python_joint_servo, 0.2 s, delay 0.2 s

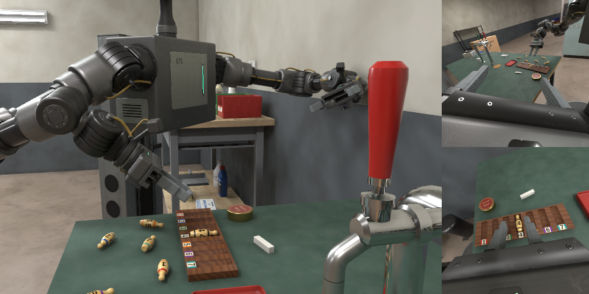R joints -39 54 50 144 -64 -3 -104, 339 -381 115, 62 47 -63, 60 -80 0, 36. L joints 76 45 -74 93 -28 48 -139, 546 103 281, -15 -98 -12, -88 19 -44, 110. Torso joints 690. Camera 755 -1024 364, -44 88 -20, 89 45 0
right.servo_j([-0.686, 0.939, 0.875, 2.507, -1.121, -0.045, -1.811])
right.gripper.move(0.036)
left.servo_j([1.325, 0.792, -1.292, 1.631, -0.492, 0.846, -2.421])
left.gripper.move(0.110)
torso.move(0.690)

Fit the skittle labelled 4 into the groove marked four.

right.servo_j([-1.117, 1.082, 1.048, 2.512, -0.790, -0.036, -1.818])
left.servo_j([1.326, 0.791, -1.292, 1.630, -0.493, 0.846, -2.420])
torso.move(0.689)
